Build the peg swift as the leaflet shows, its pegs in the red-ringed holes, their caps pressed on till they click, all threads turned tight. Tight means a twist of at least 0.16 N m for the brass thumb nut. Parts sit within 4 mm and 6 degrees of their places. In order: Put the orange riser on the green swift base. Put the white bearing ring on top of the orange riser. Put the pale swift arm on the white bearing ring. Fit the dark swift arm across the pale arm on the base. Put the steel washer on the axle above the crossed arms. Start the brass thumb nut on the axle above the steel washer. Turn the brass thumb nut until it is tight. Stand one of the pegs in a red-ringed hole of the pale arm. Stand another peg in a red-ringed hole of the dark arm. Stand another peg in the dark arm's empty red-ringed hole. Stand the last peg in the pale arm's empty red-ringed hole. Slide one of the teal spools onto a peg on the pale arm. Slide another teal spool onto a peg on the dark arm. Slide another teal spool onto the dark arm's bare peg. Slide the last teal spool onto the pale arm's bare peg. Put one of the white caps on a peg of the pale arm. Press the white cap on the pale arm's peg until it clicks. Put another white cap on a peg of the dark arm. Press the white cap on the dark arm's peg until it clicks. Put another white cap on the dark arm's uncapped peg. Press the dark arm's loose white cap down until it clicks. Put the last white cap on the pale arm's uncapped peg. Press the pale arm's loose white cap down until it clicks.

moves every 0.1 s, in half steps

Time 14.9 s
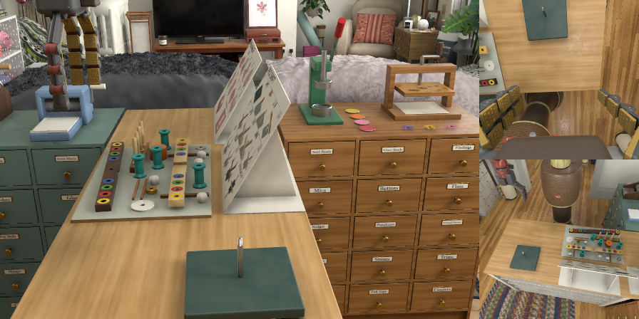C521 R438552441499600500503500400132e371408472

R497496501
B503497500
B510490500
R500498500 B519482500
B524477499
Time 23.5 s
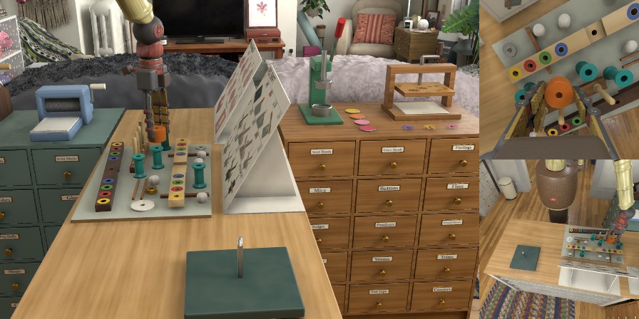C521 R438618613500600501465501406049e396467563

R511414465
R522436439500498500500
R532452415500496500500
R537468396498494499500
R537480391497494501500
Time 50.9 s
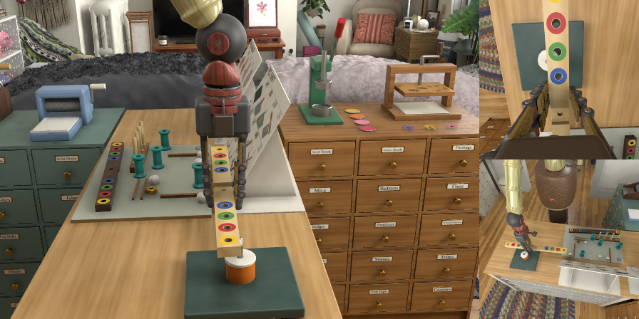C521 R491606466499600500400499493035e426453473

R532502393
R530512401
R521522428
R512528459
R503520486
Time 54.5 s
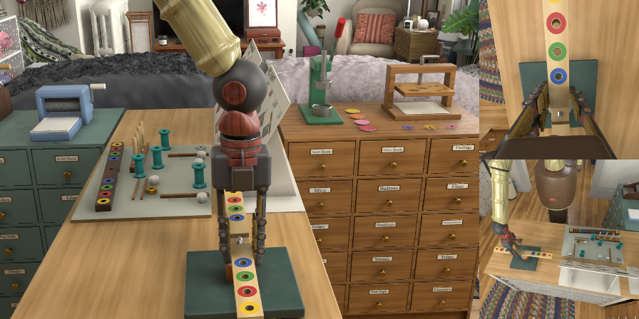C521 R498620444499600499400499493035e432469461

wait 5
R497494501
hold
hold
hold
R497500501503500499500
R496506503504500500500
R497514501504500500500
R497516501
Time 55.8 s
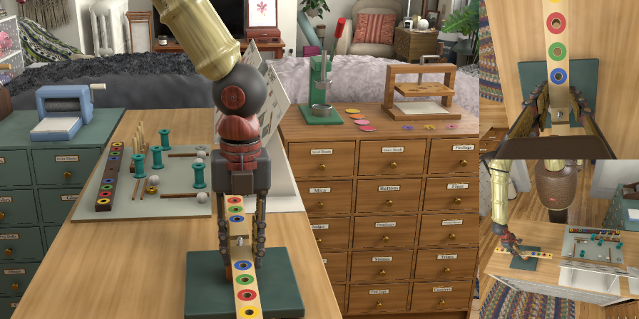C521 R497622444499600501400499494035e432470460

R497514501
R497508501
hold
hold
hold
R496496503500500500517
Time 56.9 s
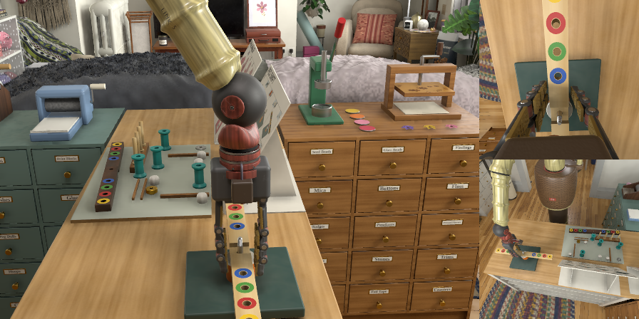C521 R497625444499600501400500494045e432473460

hold
hold
hold
hold
R497470501
R496442503
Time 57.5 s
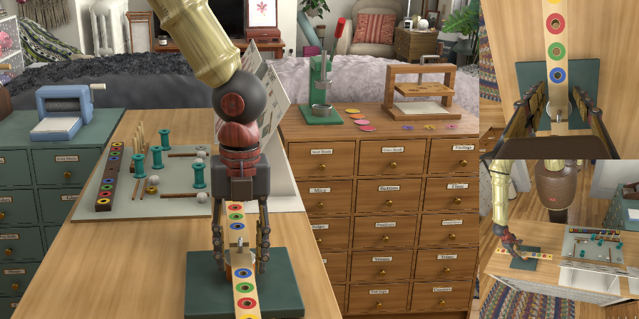C521 R497624444499600501400499494052e432472460

R489422517
R473428536
R454444564
R441462585
R434482599499498502500
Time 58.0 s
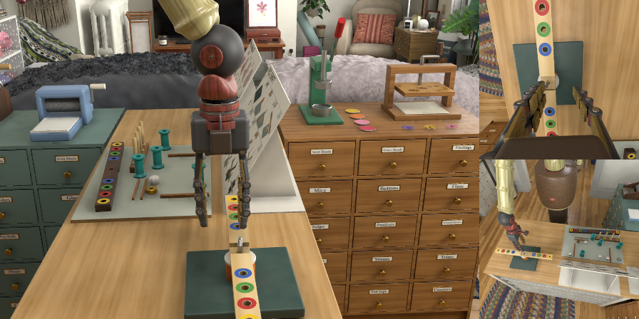C521 R488608458500600501400500493052e426455467

R432494603
R431500602502498501500
R432502600
R430504599502498501500
R430506599
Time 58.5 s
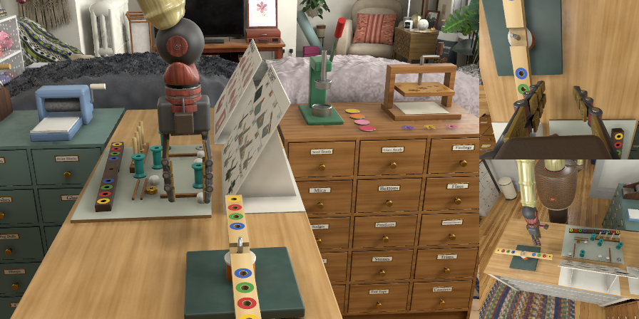C521 R471609484500600500400500492052e421447482

R432504600
R432504600502498501500
R432504600
R428506598502498501500
R431504597
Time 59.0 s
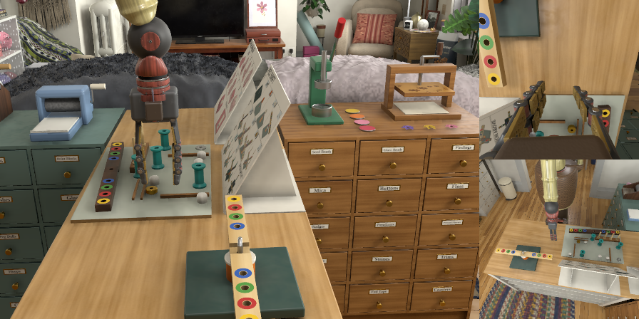C521 R454611509500600500400500490052e415444499

R432504598502498501500
R432504598
R432504598502498501500
R431504597
R431504597502498501500
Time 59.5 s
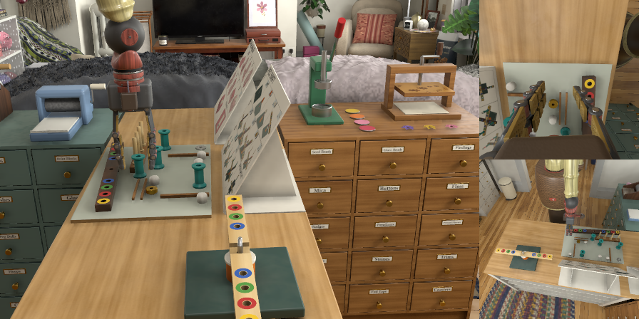C521 R437612534500600500401500489052e408443518

R431504597
R432504598
R432504600502498501500
R432506600
R432512598
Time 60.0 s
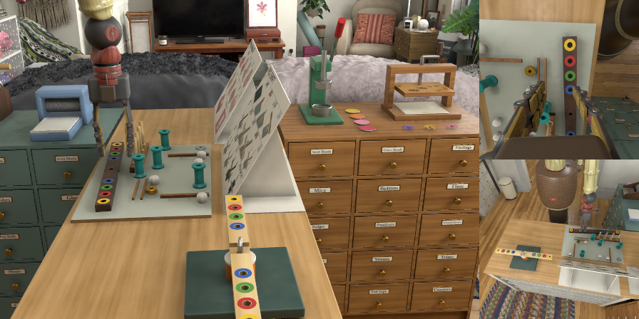C521 R420614560500600499401500487052e396444537

R438520592
R454530569
R473534540
R488524514
R496508503
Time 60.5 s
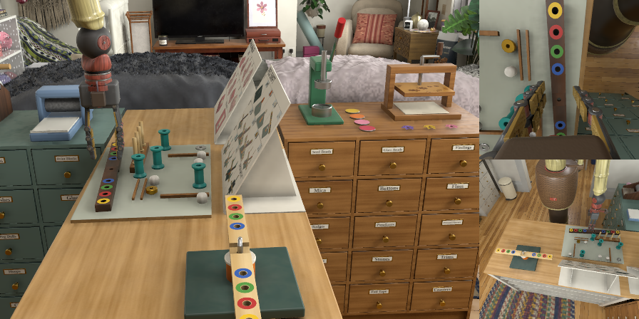C521 R412622572499600499401499487052e391451549

hold
hold
R498496499
hold
R501496498
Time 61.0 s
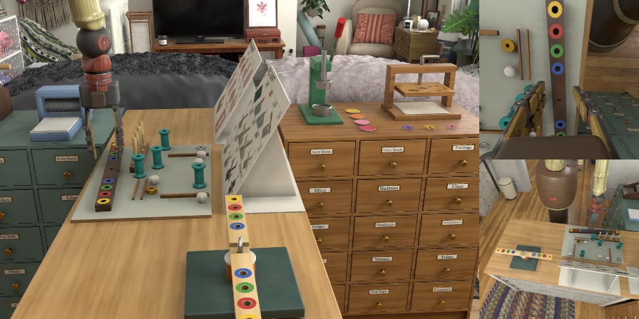C521 R412622572499600500401499487052e391451549

hold
hold
hold
R499512497
R499528497
R499544497
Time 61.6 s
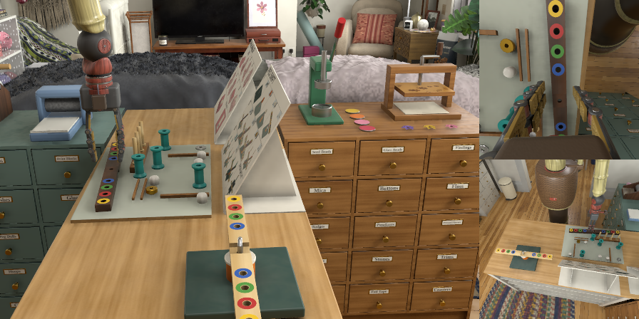C521 R412625572499600500401499487052e392454550

R501548498
R499548497
R499542497
R498532499
R497522496
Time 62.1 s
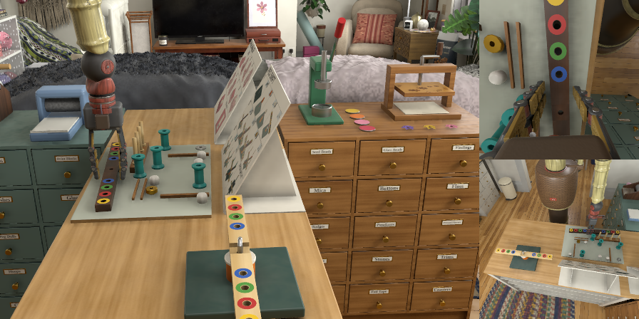C521 R412636572499600500401499487052e395465553

R496510498
hold
hold
R499496497500500500470
hold
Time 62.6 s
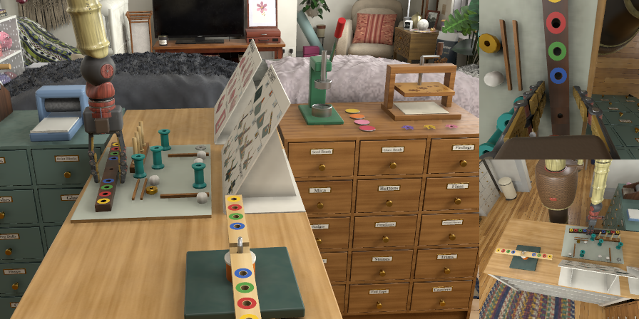C521 R412638572499600500401499487052e395466554

hold
hold
hold
hold
hold
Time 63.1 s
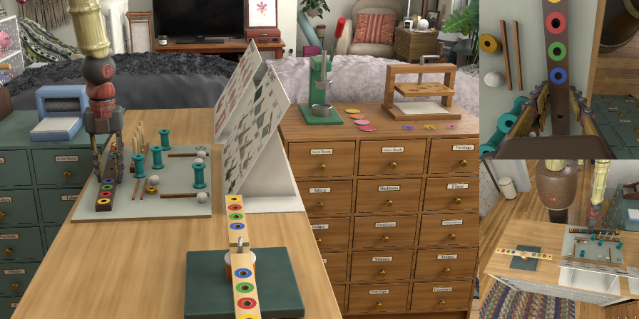C521 R412638572499600500401499487036e395466554

hold
hold
hold
hold
hold
R499472497
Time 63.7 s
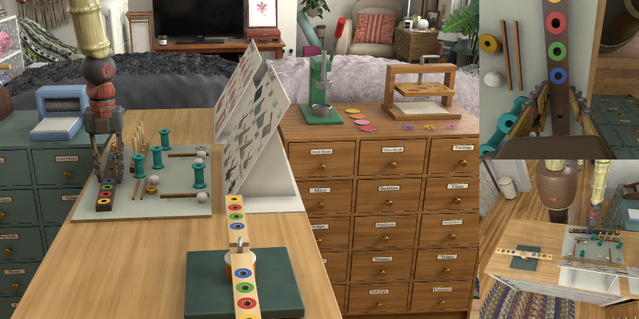C521 R412638572499600500401499487035e395466554

R500446496
R513426484501496498500
R525424463500492500500
R546434440500486500500
R560446425499482502500
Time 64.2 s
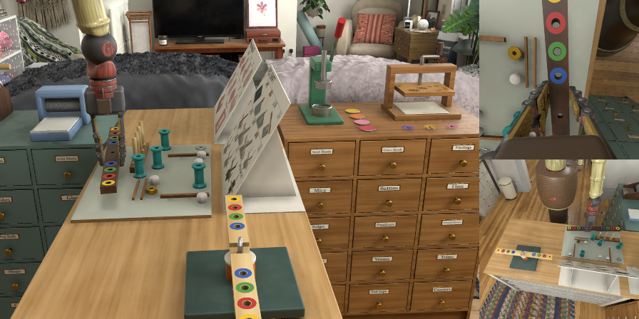C521 R416624568500600500401500484035e396452545

R569462416500480500500
R572468415500478500500
R571476413498474499500
R571476413498470499500
R572478411499468497500
